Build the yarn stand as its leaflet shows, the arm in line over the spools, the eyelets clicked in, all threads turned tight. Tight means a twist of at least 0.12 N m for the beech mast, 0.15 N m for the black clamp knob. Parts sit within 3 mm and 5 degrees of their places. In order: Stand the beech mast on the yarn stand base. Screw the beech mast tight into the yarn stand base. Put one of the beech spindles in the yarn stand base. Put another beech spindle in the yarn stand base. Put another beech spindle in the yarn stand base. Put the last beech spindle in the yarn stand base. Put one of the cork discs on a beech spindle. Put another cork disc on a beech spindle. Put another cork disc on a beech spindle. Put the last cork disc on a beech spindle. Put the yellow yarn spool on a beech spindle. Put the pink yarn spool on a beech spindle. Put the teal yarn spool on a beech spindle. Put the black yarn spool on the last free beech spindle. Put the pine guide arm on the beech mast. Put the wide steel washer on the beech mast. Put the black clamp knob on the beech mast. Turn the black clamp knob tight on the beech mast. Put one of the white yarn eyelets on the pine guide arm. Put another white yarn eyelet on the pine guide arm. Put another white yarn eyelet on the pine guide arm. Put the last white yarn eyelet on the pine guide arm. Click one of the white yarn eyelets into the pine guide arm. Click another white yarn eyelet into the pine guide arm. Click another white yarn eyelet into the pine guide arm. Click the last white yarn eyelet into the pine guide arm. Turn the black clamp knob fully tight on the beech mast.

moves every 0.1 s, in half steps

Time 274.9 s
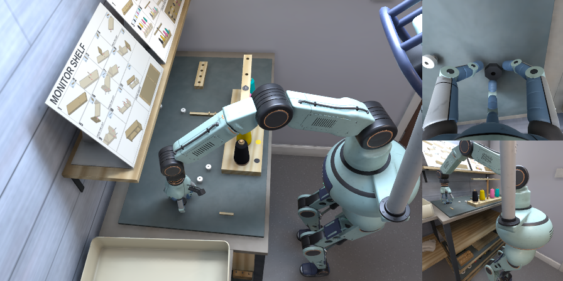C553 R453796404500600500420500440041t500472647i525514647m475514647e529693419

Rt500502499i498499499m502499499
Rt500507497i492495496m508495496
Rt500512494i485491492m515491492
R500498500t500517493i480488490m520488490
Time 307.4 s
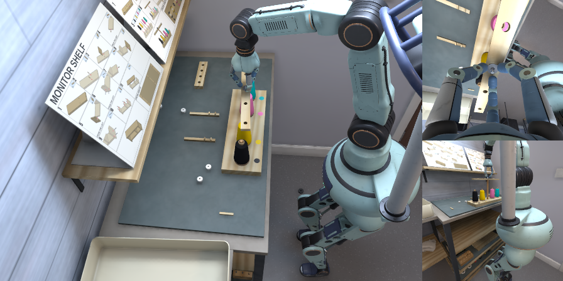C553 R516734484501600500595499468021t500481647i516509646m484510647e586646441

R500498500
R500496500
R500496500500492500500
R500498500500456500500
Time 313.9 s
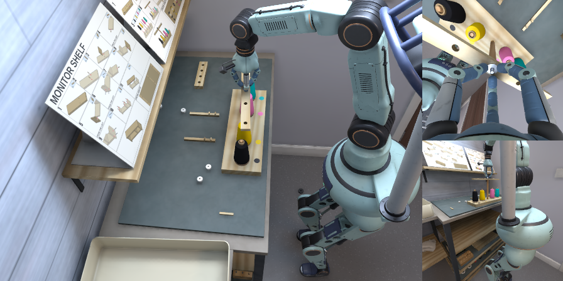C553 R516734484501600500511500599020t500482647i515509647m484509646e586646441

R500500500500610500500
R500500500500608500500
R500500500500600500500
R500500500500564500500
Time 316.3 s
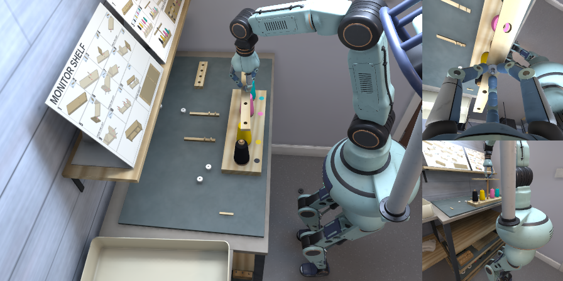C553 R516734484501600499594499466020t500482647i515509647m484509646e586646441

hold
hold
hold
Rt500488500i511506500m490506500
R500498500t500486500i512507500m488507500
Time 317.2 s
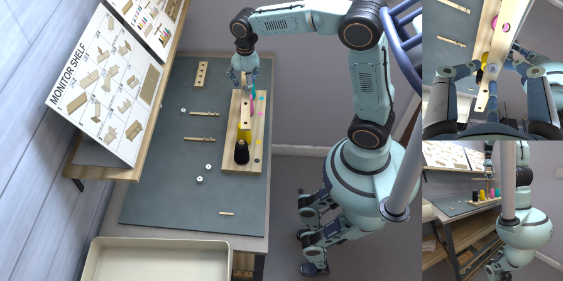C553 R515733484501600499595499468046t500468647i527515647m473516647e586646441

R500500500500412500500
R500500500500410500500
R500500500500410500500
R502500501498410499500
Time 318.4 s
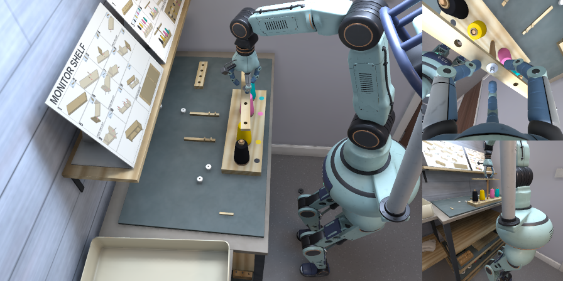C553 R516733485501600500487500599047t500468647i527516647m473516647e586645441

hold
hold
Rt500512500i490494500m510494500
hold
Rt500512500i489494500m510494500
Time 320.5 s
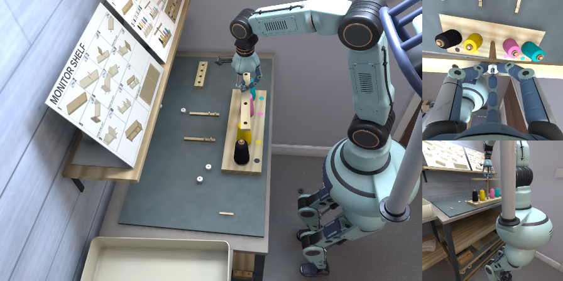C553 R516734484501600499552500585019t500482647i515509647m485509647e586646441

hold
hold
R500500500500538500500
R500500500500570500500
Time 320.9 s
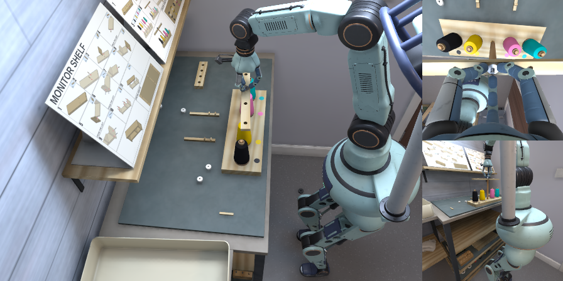C553 R516734484501600499563500578019t500482647i515509647m485509647e586646441

R500500500500552500500
hold
hold
hold
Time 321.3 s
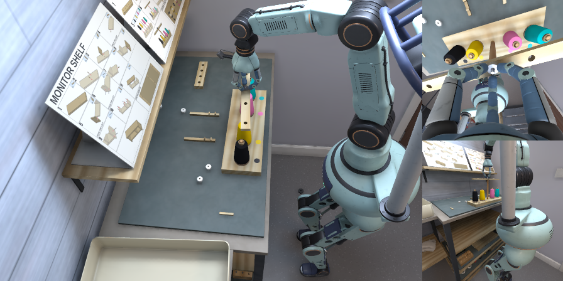C553 R516734484501600499579500561019t500482647i515509647m485509647e586646441

R500500500500538500500
R500500500500572500500
R500500500501550498500
R500500500501518498500
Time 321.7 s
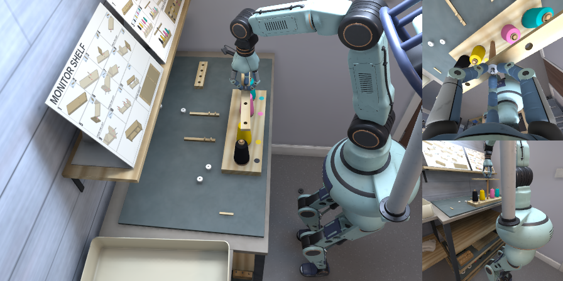C553 R516734484501600499595499532019t500482647i515509647m485509647e586646441

hold
hold
R500500500500536500500
R500500500500568500500
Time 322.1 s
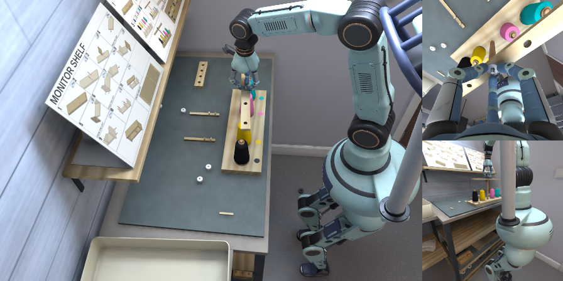C553 R516734484501600499598499519019t500482647i515509647m485509647e586646441

R500500500502548501500
hold
R501500498500502500500
hold
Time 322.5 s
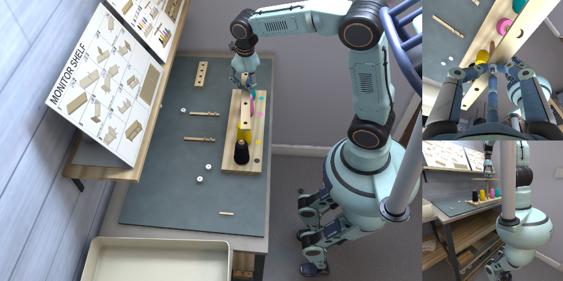C553 R516734484501600499600499498019t500482647i515509647m485509647e586646441

hold
hold
R500500500500538500500
R500500500500572500500
R500500500500550500500
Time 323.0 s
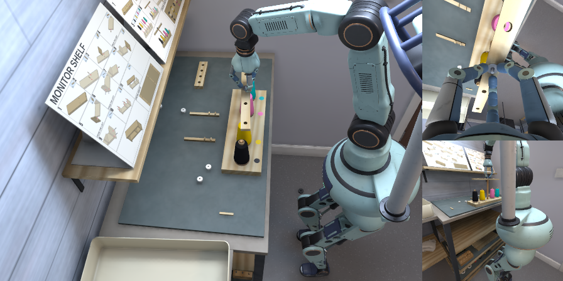C553 R516734484501600499594499467019t500482647i515509647m485509647e586646441

R500500500500518500500
hold
hold
R500498500t500495500i505503500m495502500
Rt500486500i512507500m488507500
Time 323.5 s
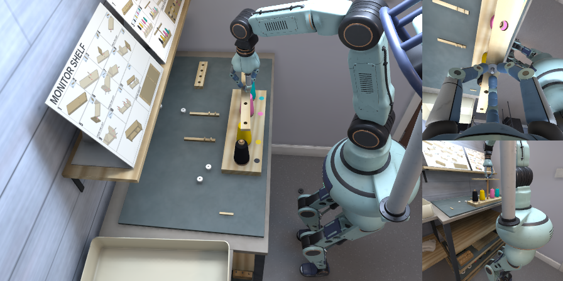C553 R516734484501600499593499464021t500481647i516509647m484510647e586645441

R500496500
R500496500500494500500
R500498500500462500500m496502500
R500500500500428500500
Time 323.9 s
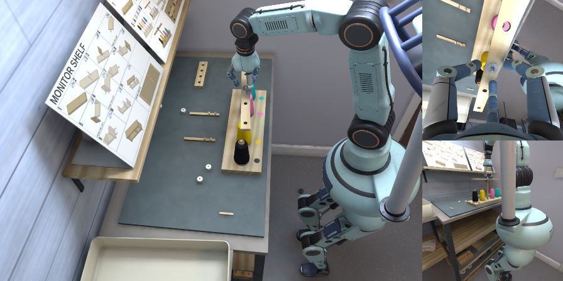C553 R516734484501600499597499476046t500469647i527515647m473516647e586645441

R500500500500412500500
R500500500500408500500
R500500500500410500500
R500500500499410502500
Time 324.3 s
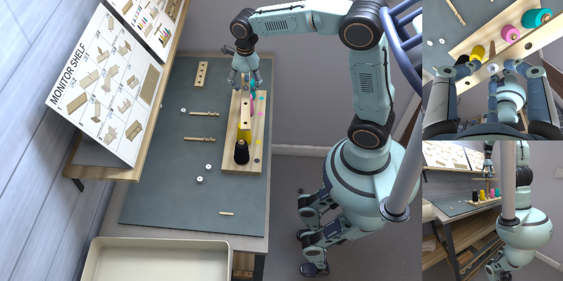C553 R516734484501600500590499543047t500468647i527516647m473516647e586645441

R500500500497410501500
R500500500500410500500
R499500502500408500500
R500500500500408500500
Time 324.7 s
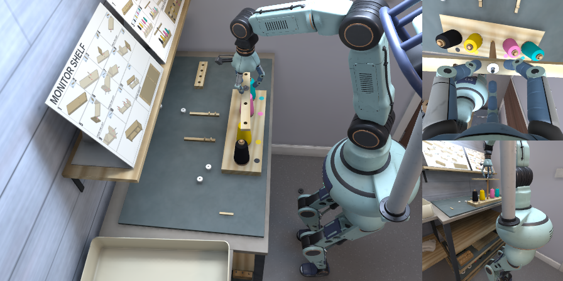C553 R516733484501600499543500590047t500468647i527516647m473516647e586645441

R500500500500408500500
R500500500500416500500
R500500500498450499500
R500500500498482499500
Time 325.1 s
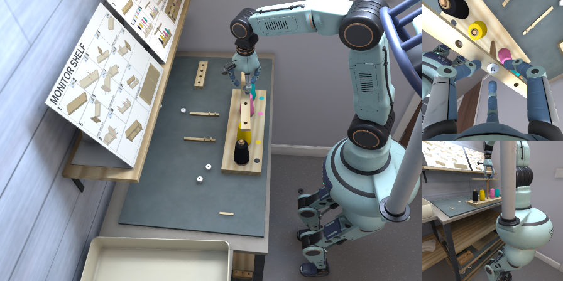C553 R516733484501600499487501599047t500468647i527516647m473516647e586645441

hold
hold
Rt500506500i494496500m505497500
Rt500513500i488493500m511494500
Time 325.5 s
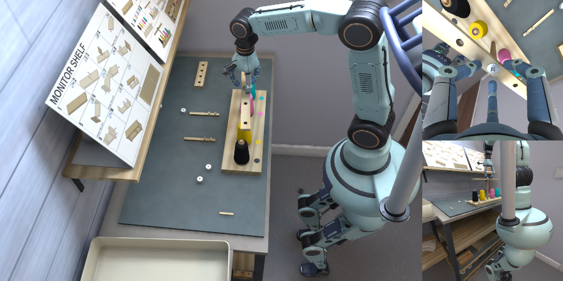C553 R516733484501600499486501599042t500471647i525514647m474515647e586646441

hold
Rt500504499i494497498m505497499
Rt500512494i483491491m516491492
Rt500505498i494496497m505497497
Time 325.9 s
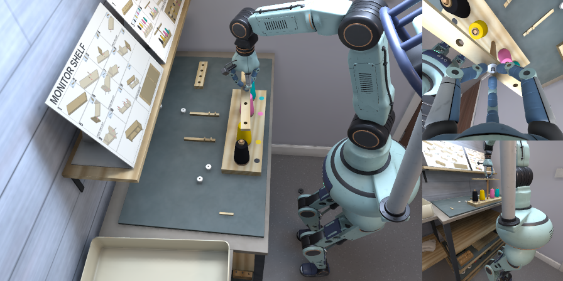C553 R516734484501600499486501599012t500484644i511506643m488507644e586646441

Rt500511496i487492494m512493494
Rt500513494i485491491m515491491
R500500500500502500500t500511495i487493492m513492493
R500502500500514500500t500491505i511507506m491505506
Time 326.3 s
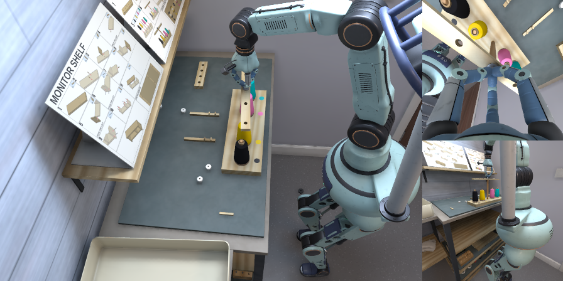C553 R516733484501600499488501599000t500492642i506503642m494503641e586646441

R501502498500526500500t500490505i510507505m490507506
R501504498500530500500m491506505
R500504500500530500500
R500502500500530500500i502501501
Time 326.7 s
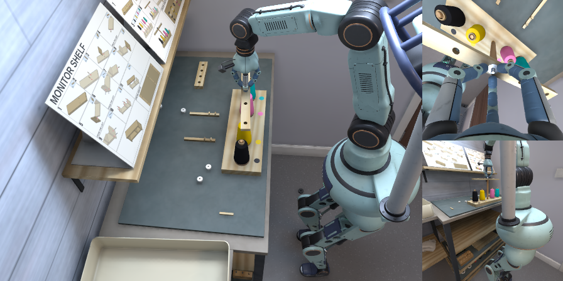C553 R516734484501600499511501599020t500482646i515509646m485509646e586646441

R500502500502528501500
R500500500502516501500
R500500500
hold
hold
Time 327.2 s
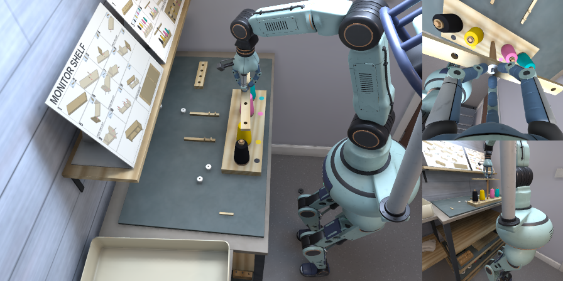C553 R516734484501600499521500598020t500482647i516509647m485509646e586645441

R500500500500538500500
R500500500500572500500
R500500500500554500500
hold
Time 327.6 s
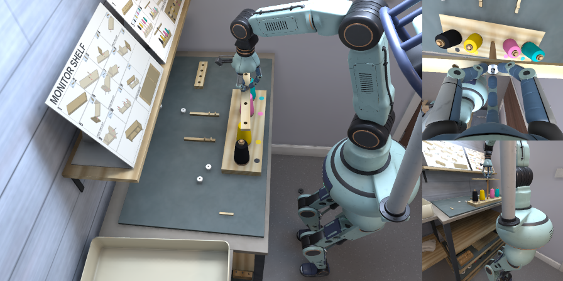C553 R516734484501600499552500585020t500482647i516509647m485509646e586645441

hold
hold
R500500500500538500500
R500500500500572500500
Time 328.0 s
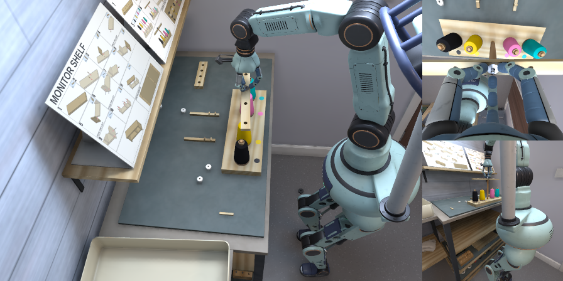C553 R516734484501600499563500578020t500482647i516509647m485509646e586645441

R500500500500552500500
hold
hold
hold
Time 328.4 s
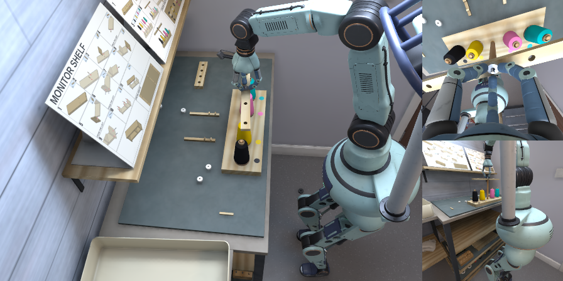C553 R516734484501600499579500561020t500482647i516509647m485509646e586645441

R500500500500538500500
R500500500500572500500
R500500500500552500500
hold
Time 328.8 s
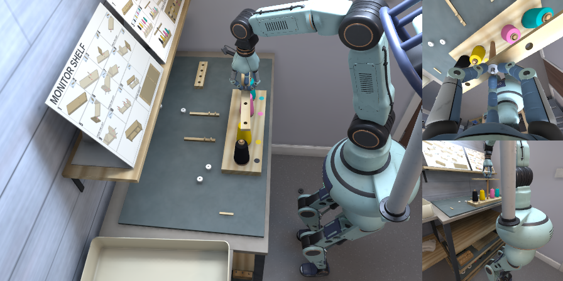C553 R516734484501600499595500532020t500482647i516509647m485509646e586645441

hold
hold
R500500500501538498500
R500500500501570498500
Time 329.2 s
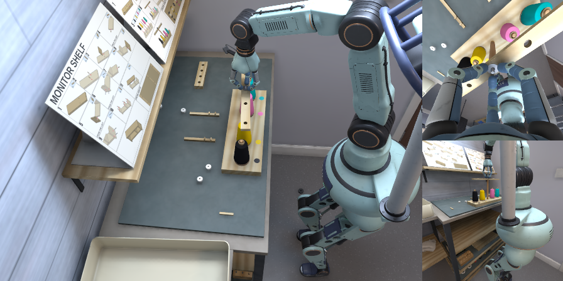C553 R516734484501600499598499519020t500482647i516509647m485509646e586645441

R500500500500552500500
hold
hold
hold
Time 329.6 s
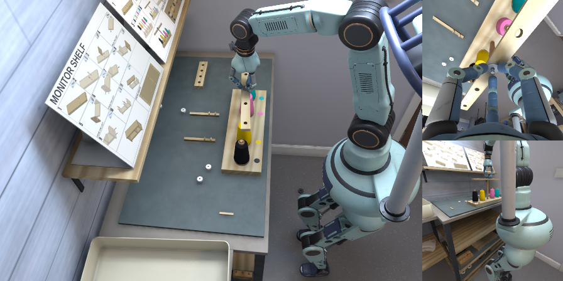C553 R516734484501600499600499497020t500482647i516509647m485509646e586645441

R500500500500538500500
R500500500500572500500
R500500500500552500500
hold
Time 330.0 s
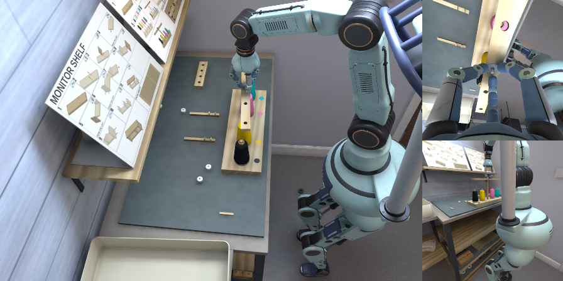C553 R516734484501600499593499463020t500482647i516509647m485509646e586645441

hold
hold
R500498500t500488500i510506499m489506500
Rt500486500i512507499m488507500
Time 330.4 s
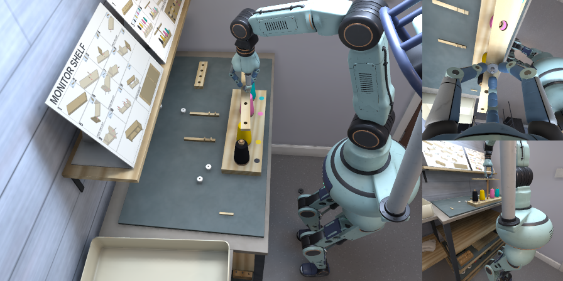C553 R516734484501600499593499463030t500477647i520511647m481511646e586645441

R500498500i510506500
R500496500500494500500
R500498500500462500500
R500500500500426500500
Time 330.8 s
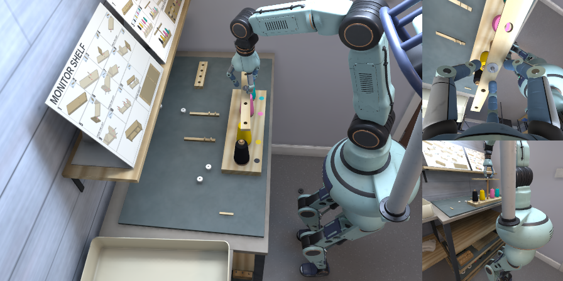C553 R516734484501600499597499474047t500468647i527516647m473516646e586645441

R500500500500410500500i501500500
R500500500500410500500
R500500500500408500500
R500500500500410500500
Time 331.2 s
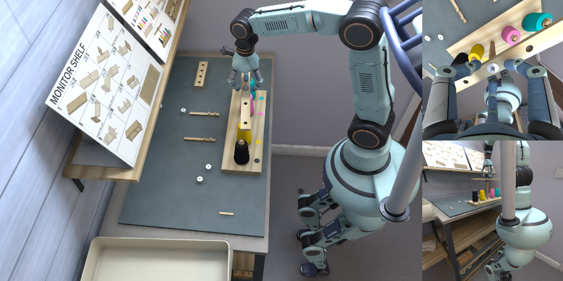C553 R516734484501600500591499541048t500468647i528516647m473516646e586645441

R500500500497408501500
R500500500497408501500
R499500502500410500500
R500500500500408500500
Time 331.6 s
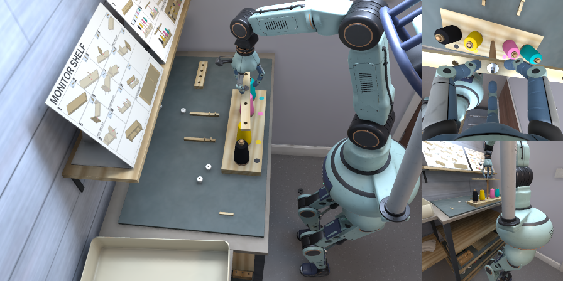C553 R516734484501600499535500594048t500468647i528516647m473516646e586645441

R500500500500410500500
R500500500500416500500
R500500500500448500500
R500500500500480500500
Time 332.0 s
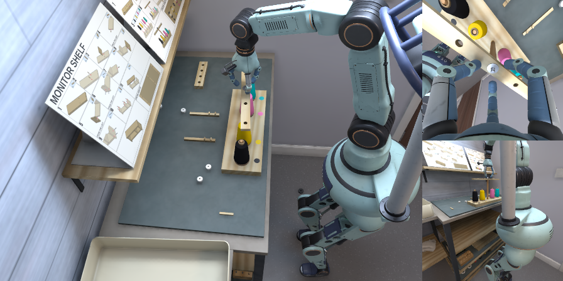C553 R516734484501600500486501599048t500468647i528516647m473516646e586645441

hold
hold
Rt500506500i494497500m505497500
Rt500512500i489494500m510494500
Rt500512500i489494500
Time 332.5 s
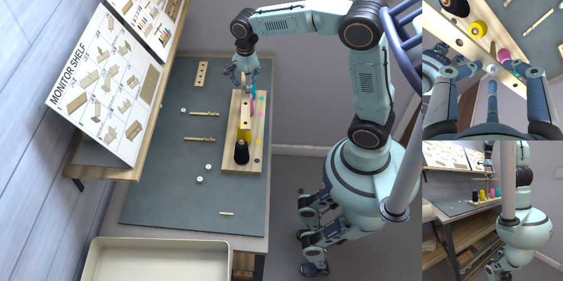C553 R516734484501600500486501599038t500473647i524514647m476514646e586645441

Rt500503499i496498498m503498499
Rt500511495i485491492m514492493
Rt500503499i496498498m503498499
Rt500512496i485492494m514492494
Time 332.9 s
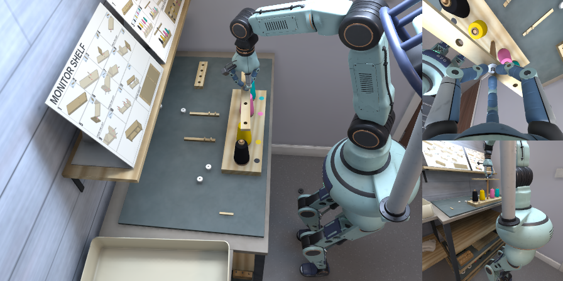C553 R516734484501600500486501599013t500484644i511506642m487507643e586645441

Rt500517491i480489487m520488487
Rt500497502i505503503m497502503
Rt500495503i504502503m496502503
R501500498500502500500t500490506i510506506m491506506
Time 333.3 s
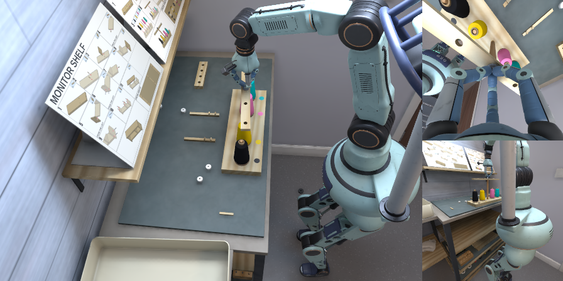C553 R516734484501600500486501599007t500487644i509505643m490505643e586645441

R500500500500514500500
R500502500500526500500
R500502500500530500500i502501501m498501501
R500502500500530500500
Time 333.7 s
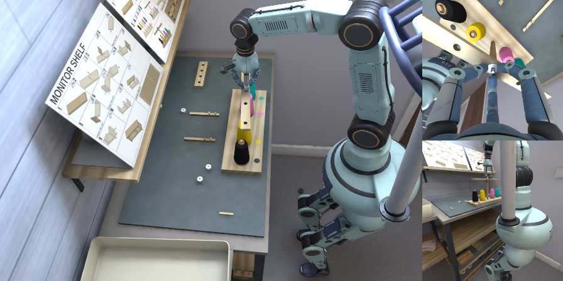C553 R516734484501600499501501600019t500482647i515509647m485509646e586645441

R500502500500530500500
R500502500500528500500
R500502500500518500500
hold
